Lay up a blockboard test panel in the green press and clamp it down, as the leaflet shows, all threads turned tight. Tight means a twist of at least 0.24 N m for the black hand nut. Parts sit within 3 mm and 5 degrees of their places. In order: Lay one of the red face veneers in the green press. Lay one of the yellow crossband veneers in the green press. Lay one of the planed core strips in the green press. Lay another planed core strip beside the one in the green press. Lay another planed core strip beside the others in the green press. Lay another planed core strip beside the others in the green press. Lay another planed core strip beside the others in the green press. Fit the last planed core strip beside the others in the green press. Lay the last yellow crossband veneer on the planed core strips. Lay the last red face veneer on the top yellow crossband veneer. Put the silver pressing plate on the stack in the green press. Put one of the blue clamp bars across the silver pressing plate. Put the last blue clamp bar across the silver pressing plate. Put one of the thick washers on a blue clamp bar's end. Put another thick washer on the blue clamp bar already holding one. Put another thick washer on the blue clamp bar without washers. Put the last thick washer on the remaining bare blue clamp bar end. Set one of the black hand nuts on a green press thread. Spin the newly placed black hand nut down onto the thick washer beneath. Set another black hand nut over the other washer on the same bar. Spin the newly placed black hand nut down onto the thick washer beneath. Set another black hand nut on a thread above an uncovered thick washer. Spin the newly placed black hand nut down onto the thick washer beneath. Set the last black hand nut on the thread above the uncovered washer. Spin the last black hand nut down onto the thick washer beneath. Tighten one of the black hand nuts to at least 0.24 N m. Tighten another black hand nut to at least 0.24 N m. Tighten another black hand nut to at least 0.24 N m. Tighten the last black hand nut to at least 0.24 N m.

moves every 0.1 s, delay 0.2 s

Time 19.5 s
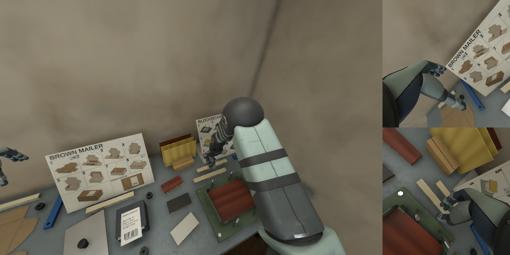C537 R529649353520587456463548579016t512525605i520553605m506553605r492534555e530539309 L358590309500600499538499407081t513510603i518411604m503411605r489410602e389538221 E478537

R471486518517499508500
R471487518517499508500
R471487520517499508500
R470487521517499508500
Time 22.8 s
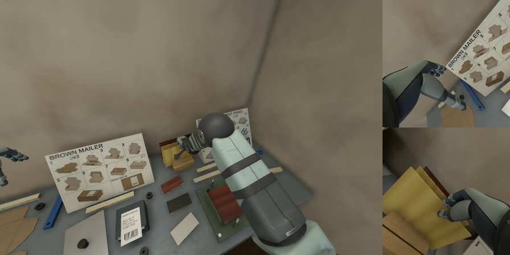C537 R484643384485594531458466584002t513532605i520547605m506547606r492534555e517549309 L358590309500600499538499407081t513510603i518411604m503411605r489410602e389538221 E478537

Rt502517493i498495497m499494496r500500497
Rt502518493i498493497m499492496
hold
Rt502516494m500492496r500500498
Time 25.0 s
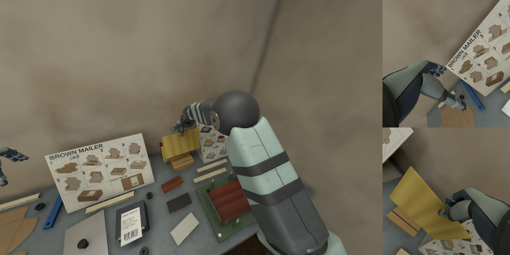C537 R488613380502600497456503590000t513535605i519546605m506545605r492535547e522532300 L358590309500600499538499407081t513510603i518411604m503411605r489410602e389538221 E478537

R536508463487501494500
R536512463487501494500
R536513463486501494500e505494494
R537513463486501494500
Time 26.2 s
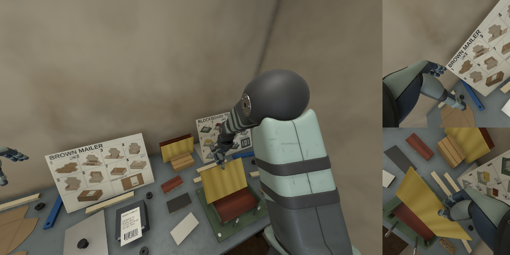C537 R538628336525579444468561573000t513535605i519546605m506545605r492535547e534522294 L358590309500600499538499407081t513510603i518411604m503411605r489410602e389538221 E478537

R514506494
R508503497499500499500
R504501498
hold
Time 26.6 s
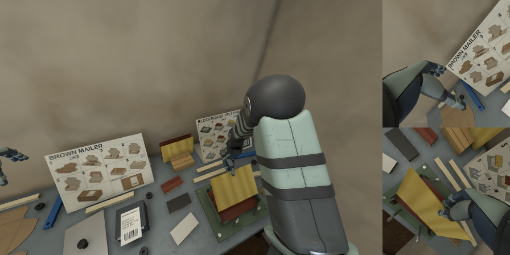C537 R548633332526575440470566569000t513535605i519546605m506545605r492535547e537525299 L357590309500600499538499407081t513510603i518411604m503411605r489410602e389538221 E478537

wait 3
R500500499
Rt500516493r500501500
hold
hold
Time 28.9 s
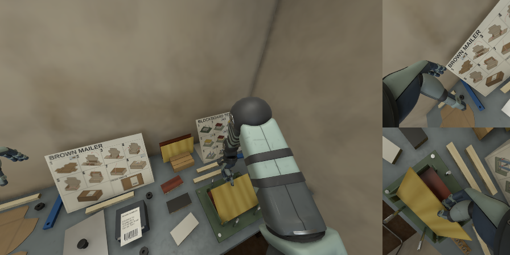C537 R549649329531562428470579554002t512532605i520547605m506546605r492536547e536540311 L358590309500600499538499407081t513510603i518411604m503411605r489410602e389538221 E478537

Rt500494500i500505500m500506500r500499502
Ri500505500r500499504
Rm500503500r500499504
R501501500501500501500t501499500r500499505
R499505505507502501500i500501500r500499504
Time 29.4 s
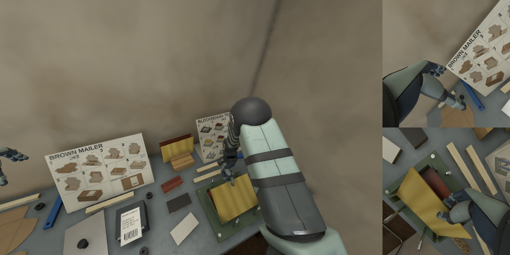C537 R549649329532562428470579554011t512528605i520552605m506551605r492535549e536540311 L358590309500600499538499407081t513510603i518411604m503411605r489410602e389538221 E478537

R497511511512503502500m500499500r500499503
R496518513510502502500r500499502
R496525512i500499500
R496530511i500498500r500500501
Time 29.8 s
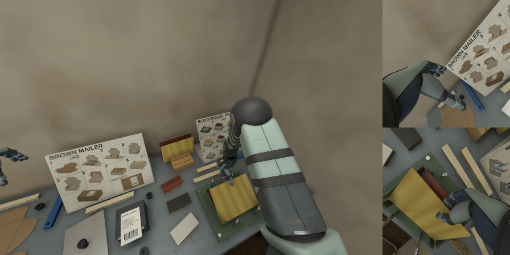C537 R548652332529569433470573562014t513527605i520553605m506552605r492534554e536540311 L358590309500600499538499407081t513510603i518411604m503411605r489410602e389538221 E478537

R497530509
R497518508
R496505508
R496500508
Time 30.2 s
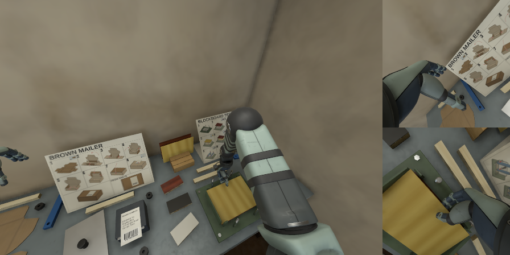C537 R546665337528571435471570565013t513527605i520552605m506552605r492534556e536551316 L358590309500600499538499407081t513510603i518411604m503411605r489410602e389538221 E478537

R497500507
R498500505
hold
hold
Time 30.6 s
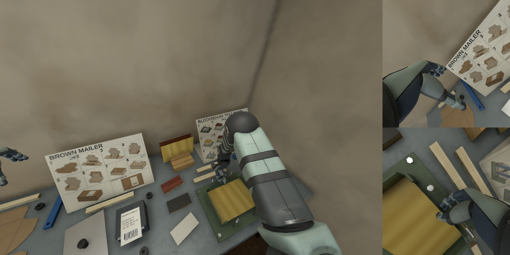C537 R544666341528571436470570565012t513527605i520552605m506552605r492534556e536554318 L358590309500600500538499407081t513510603i518411604m503411605r489410602e389538221 E478537

hold
R501490499
R501478499t500498500i500502500m500502500
R501465499t500495500i500505500m500505500
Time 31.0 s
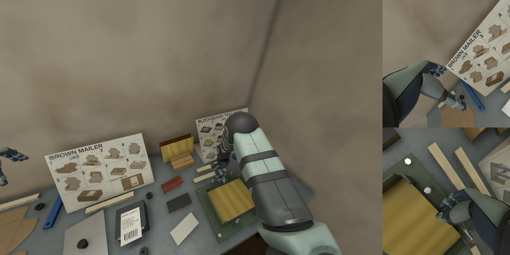C537 R544666342528571435470570565012t513527605i520552605m506552605r492534556e536554318 L358590309500600499538499407081t513510603i518411604m503411605r489410602e389538221 E478537

R501457498t500492500i500508500m500509500
R501458498t500491500i500509500m500509500
R501463499
R501474499
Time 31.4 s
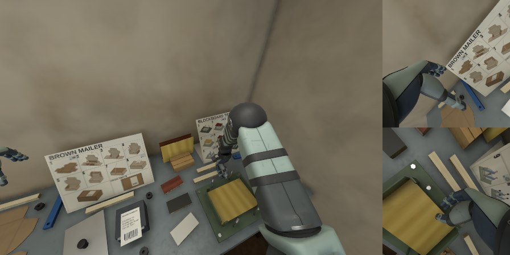C537 R544653342528572436470570565021t513522605i520556605m506556605r492534556e536543313 L358590309500600499538499407081t513510603i518411604m503411605r489410602e389538221 E478537

R501484499
R501491500
R501496500
R502498500
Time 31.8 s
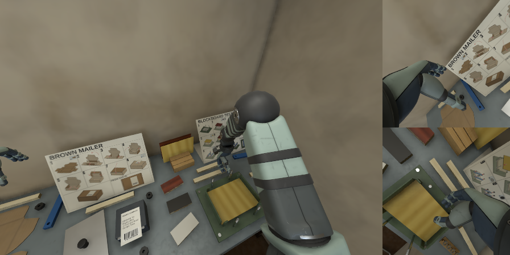C537 R544641342528571436470570565034t513516605i520562605m506562605r492534556e537535308 L358590309500600499538499407081t513510603i518411604m503411605r489410602e389538221 E478537

hold
hold
hold
B500501501
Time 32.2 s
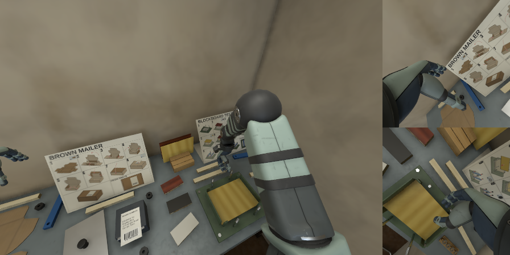C537 R544639342528571436470570565034t513516605i520562605m506562605r492534556e537534307 L358590309500600499538499407081t513510603i518411604m503411605r489410602e389538221 E478537

B501505502
B503511505
B504516508
B505521511
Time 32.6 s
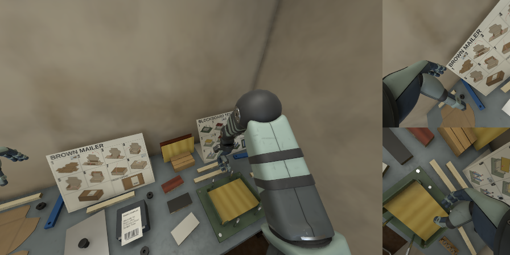C537 R544639342528571436470570565034t513516605i520562605m506562605r492534556e536534307 L357589309500600499538499407081t513510603i518411604m503411605r489410602e388538221 E478537

R497499498 B506527513
B508532515
B509536518
B509541520
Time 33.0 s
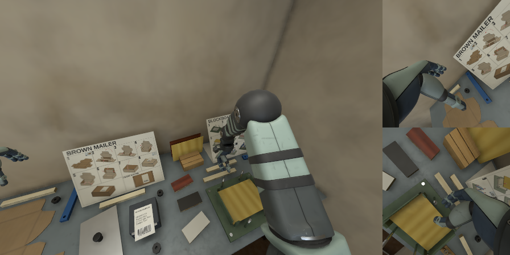C537 R543640342528571435470570565034t513516605i520562605m506562605r492534556e539534307 L357590309500600499538499407081t513510603i518411604m503411605r489410602e390538222 E478537

B510545522
B511549524
B512552526
B512556527
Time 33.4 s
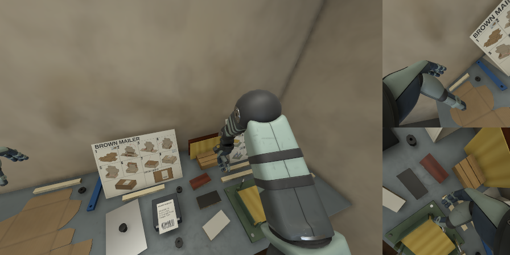C537 R544640342528571435470570565034t513516605i520562605m506562605r492534556e540534307 L357590309500600499538499407081t513510603i518411604m503411605r489410602e391538222 E478537

B513558529
B513560530
B514562531
B514564531
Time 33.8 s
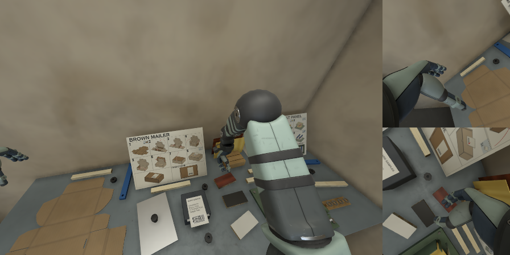C537 R544640342528571435470570565034t513516605i520562605m506562605r492534556e541534307 L357590309500600499538499407081t513510603i518411604m503411605r489410602e392538222 E478537

B514565531
B514565531
B514564532
B514564532
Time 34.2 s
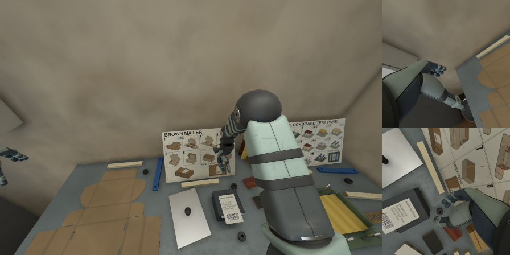C537 R544640342528571435470570565034t513516605i520562605m506562605r492534556e542534307 L358590309500600499538499407081t513510603i518411604m503411605r489410602e393538222 E478537

B514563531
B514561530
B513560529
B512557528
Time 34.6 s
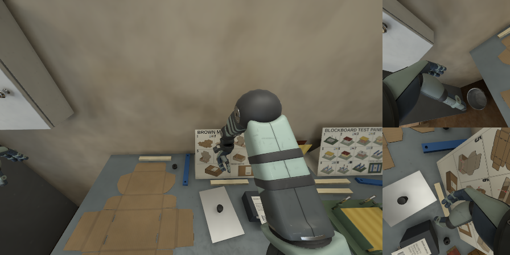C537 R544639342528571436470570565034t513516605i520562605m506562605r492534556e542534307 L358590309500600499538499407081t513510603i518411604m503411605r489410602e393538222 E478537

B512555527
B512551525
B511548523
B510543521
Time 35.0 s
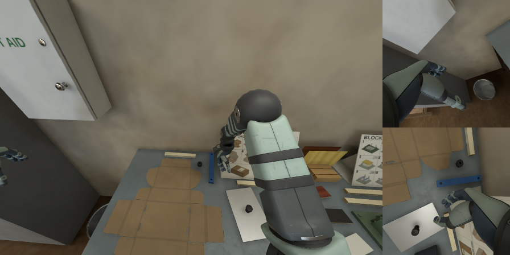C537 R544639342528571436470570565034t513516605i520562605m506562605r492534556e541534307 L358590309501600500538499407081t513510603i518411604m503411605r489410602e393538222 E478537

B509539519
B508534517
B507530515
B506525513
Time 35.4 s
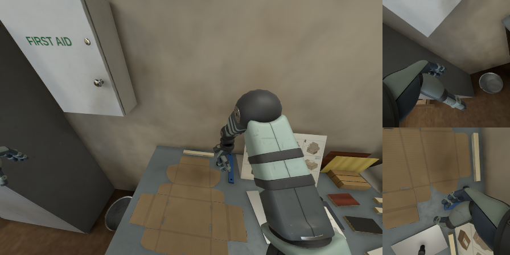C537 R544639342528571436470570565034t513516605i520562605m506562605r492534556e540534307 L358590309501600499538499407081t513510603i518411604m503411605r489410602e392538222 E478537

B505520510
B503514507
B502508504
R503500499
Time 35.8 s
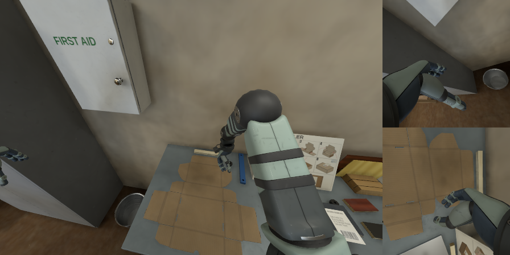C537 R544639342528571436470570565034t513516605i520562605m506562605r492534556e539534308 L358590309501600500538499407081t513510603i518411604m503411605r489410602e391538221 E478537

R503500499500501500500
hold
hold
hold
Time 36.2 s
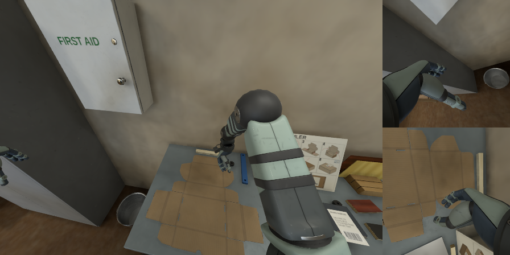C537 R544640342527571435471570565034t513516605i520562605m506562605r492534556e537534307 L358589309500600499538499407081t513510603i518411604m503411605r489410602e389538221 E478537

R498503509503502501500 L500500499
R498508521507505503500 L501499499
R498514532513508505500
R497518541519511506500
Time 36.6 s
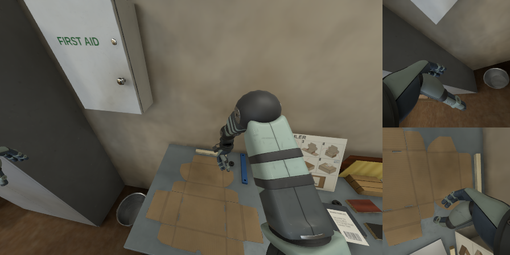C537 R543641346525574437472568568034t513516605i520562605m506562605r492534556e538535308 L358590309501600500538499407081t513510603i518411604m503411605r489410602e390538221 E478537

R496519544522514506500
R495518543525515505500
R494518543527516504500
R494519543527516503500
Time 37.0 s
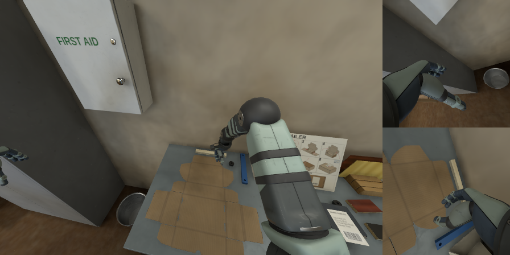C537 R540649364508590458482543588034t513516605i520562605m506562605r492534556e542541312 L358590309500600499538499407081t513510603i518411604m503411605r489410602e389538221 E478537

R494519543527515501500
R493520543526515499500
R492519541522513499500
R493517537518510498500
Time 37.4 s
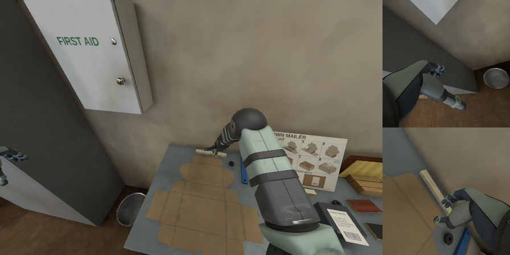C537 R538658385500600495504505600034t513516605i520562605m506562605r492534556e540550317 L358590309500600499538499407081t513510603i518411604m503411605r489410602e389538221 E478537

R495512526513507498500
R497507515508504499500
R499503508504502500500
R500502503502501500500
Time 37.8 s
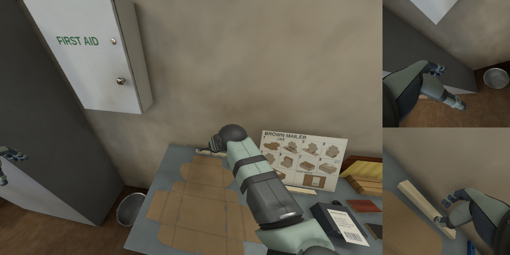C537 R535664399503598518517482597034t513516605i520562605m506562605r492534556e533566320 L358590309500600499538499407081t513510603i518411604m503411605r489410602e389538220 E478537

hold
hold
hold
R503511500t500501500i500499500m500499500
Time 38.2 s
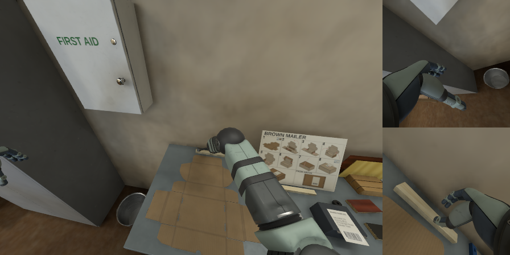C537 R535665401504598520518479596034t513516605i520562605m506562605r492534556e532570321 L358590309500600500538499407081t513510603i518411604m503411605r489410602e389538221 E478537

R505523500
R505524501
R504518503
R502510502
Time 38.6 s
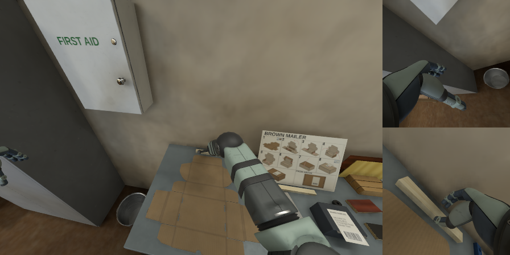C537 R536672402504598520518479596032t513517605i520562605m506562605r492534556e533575321 L358590309500600499538499407081t513510603i518411604m503411605r489410602e389538221 E478537

hold
R501500498
Rt500502500i500499500m500499500
Rt500505500i500495500m500495500
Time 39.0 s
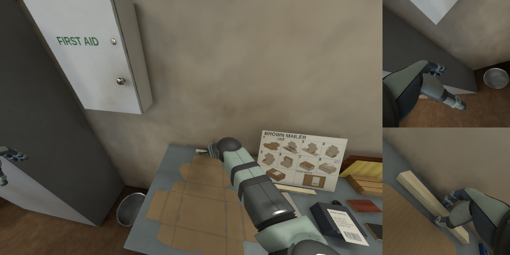C537 R536676403504598520518479596032t513517605i520562605m506561605r492534556e533581321 L358590309500600499538499407081t513510603i518411604m503411605r489410602e389538221 E478537

Rt500508500i500492500m500492500
Rt500505500i500491500m500495500
Rt500501500i501500500m499500500
Rt501509498i500498499m499497499r500500499
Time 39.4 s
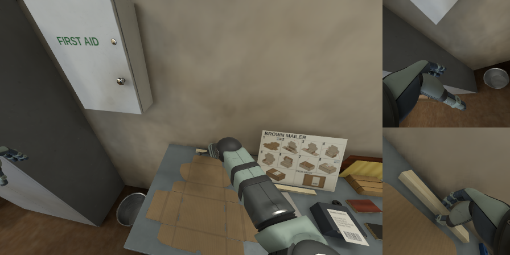C537 R536676403504598520518479596023t513521605i520557605m506557605r492534556e533581321 L358590309500600499538499407081t513510603i518411604m503411605r489410602e389538221 E478537

Rt501517495i499494498m499493497r500500497
Rt502522492i498490497m500490496
Rt502520493
Rt502520493i499488497m500489496r500500498
Rr500500498
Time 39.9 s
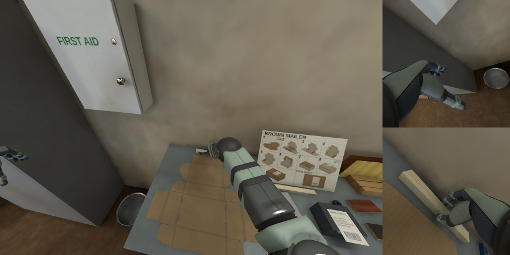C537 R536676403504598520518479596020t513524604i520557605m505556605r492534553e533581321 L358590309500600499538499407081t513510603i518411604m503411605r489410602e389538221 E478537

Rr500500498
hold
R501497498r500500498
R500488495
R501477489
R506470478r500501498
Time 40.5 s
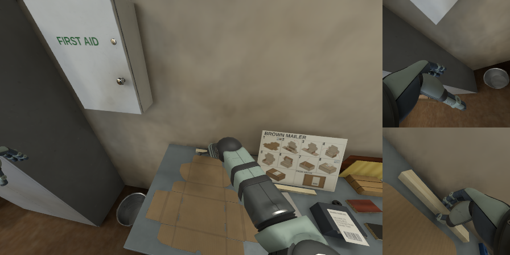C537 R536675402504598520518479596020t513523604i521556605m505556605r492534550e533580321 L358590309500600499538499407081t513510603i518411604m503411605r489410602e389538221 E478537

R512468466
R518471458
R521476455
R523480454r500501499
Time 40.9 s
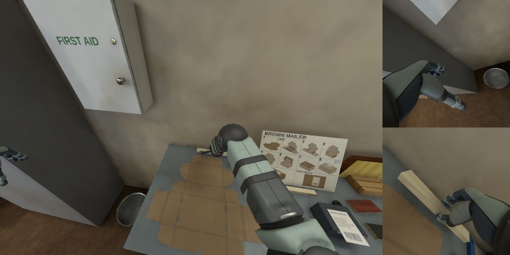C537 R539664393504598521518479596020t513523604i521556605m505556605r492535548e534563320 L358590309500600499538499407081t513510603i518411604m503411605r489410602e389538220 E478537

R523482454
R522482455
R519483458e505477488
R514488469e503485492
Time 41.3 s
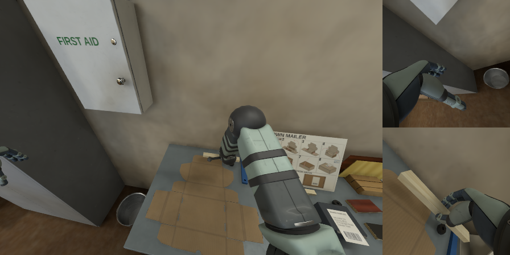C537 R548654374504598521518479596020t513523604i521556605m505556605r492536547e538546315 L358590309500600499538499407081t513510603i518411604m503411605r489410602e389538221 E478537

R509493481500500499500e504492495
R506496490e503496498
R503498495
hold
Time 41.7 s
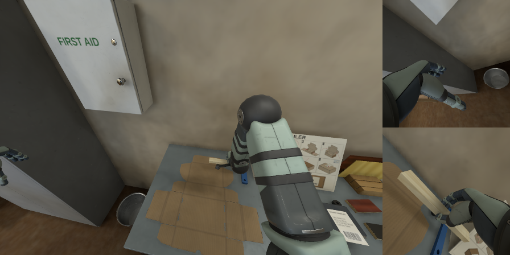C537 R554648360504598521518479596020t513523604i521556605m505556605r492536547e541538311 L358590309500600500538499407081t513510603i518411604m503411605r489410602e389538221 E478537

hold
R501499499
hold
hold
B498496496
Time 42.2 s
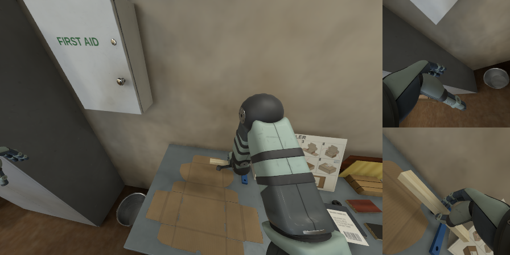C537 R554648359504598521518479596020t513523604i521556605m505556605r492536547e541538311 L358590309500600499538499407081t513510603i518411604m503411605r489410602e389538221 E478537

B493489490
B488481483
B483473476
B478466470
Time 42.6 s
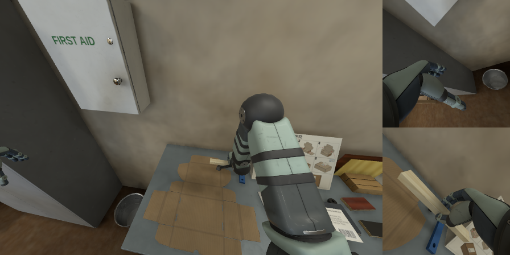C537 R555648359505598521518479596020t513523604i521556605m505556605r492536547e542538311 L358591309501600499538499407081t513510603i518411604m503411605r489410602e390538220 E478537

B474461464
B471456459
B468452456
B465448453
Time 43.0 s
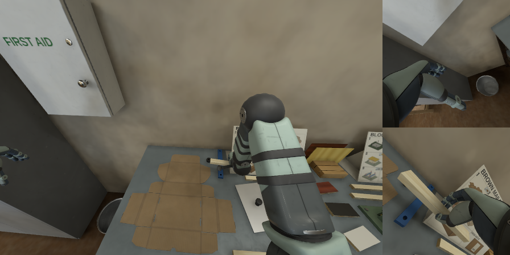C537 R555648359504598521518479596020t513523604i521556605m505556605r492536547e538538311 L358589309500600500537499407081t513510603i518411604m503411605r489410602e386538219 E478537

B463446450
B462444448
B462444448
B463445450
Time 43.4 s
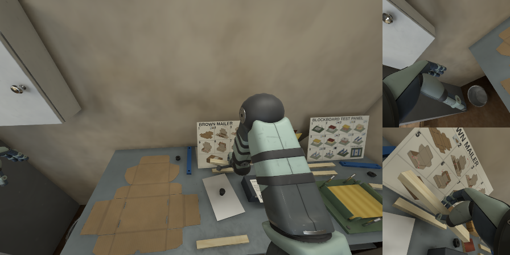C537 R555648358505598521518479596020t513523604i521556605m505556605r492536547e536538311 L358590309501600499538499407081t513510603i518411604m503411605r489410602e386538218 E478537

Ri497488496 B465447451
B467451454
B469454457
B472459462
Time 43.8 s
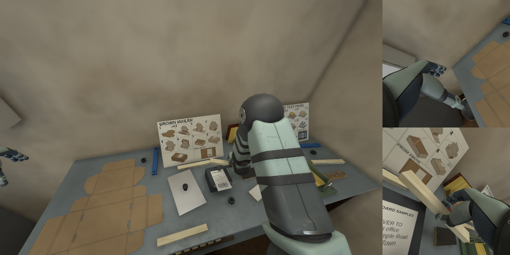C537 R554648359504598521518479596020t513523604i520556605m505556605r492536547e535538311 L357589309500600499538499407081t513510603i518411604m503411605r489410602e385538219 E478537

B477464467
B481471473
B486478480
B491485487
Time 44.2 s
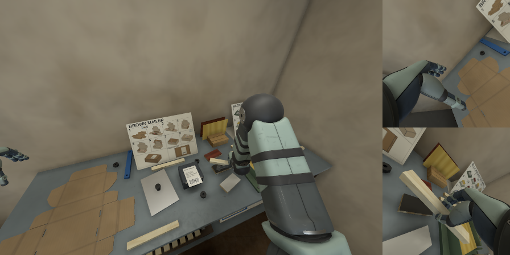C537 R554648359504598521518479596020t513523604i519555605m505555605r492536547e537538311 L357589309500600499538499407081t513510603i518411604m503411605r489410602e386538220 E478537

B496493494
hold
hold
hold
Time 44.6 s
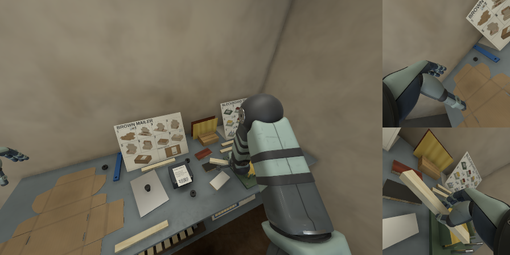C537 R553648359504598521518479596020t513523604i519555605m505555605r492536547e540538311 L357590309500600499538499407081t513510603i518411604m503411605r489410602e388538221 E478537

hold
hold
hold
hold
